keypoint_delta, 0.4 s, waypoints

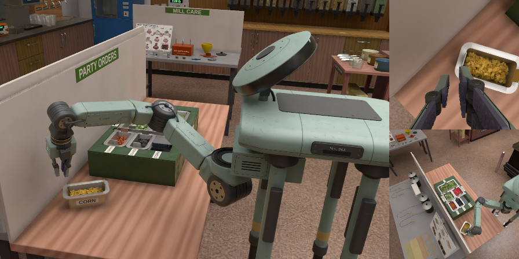R -432 646 1076, -20 94 27, 81 0 58, 14. Base. Camera 829, 2 40 92, 100 -5 0

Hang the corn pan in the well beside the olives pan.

R483525547514500517523500500 B500500500
